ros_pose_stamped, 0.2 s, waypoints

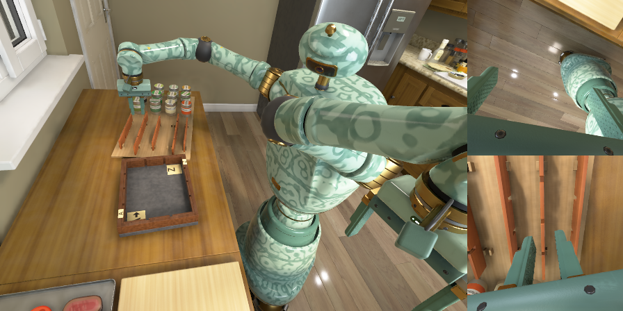R 585 -405 125, 0 0 -100, 99 -11 0, 25. L 348 452 338, 0 0 -100, 0 -100 0, 110. Base. Camera 651 509 649, -39 -68 -63, -91 40 13
right_pose: {position: {x: 0.5853, y: -0.4049, z: 0.1249}, orientation: {x: -0.746, y: -0.666, z: 0.001, w: 0.000}}
right_gripper: {position: 0.0250}
left_pose: {position: {x: 0.3485, y: 0.4518, z: 0.3383}, orientation: {x: -1.000, y: 0.001, z: 0.001, w: 0.001}}
left_gripper: {position: 0.1100}
base: {forward: 0.0000, left: 0.0000, turn_left: 0.000}

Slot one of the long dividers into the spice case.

right_pose: {position: {x: 0.5884, y: -0.4102, z: 0.1093}, orientation: {x: -0.796, y: -0.605, z: -0.002, w: -0.002}}
left_pose: {position: {x: 0.3483, y: 0.4518, z: 0.3383}, orientation: {x: -1.000, y: 0.001, z: 0.001, w: 0.001}}
base: {forward: 0.0001, left: 0.0001, turn_left: 0.000}
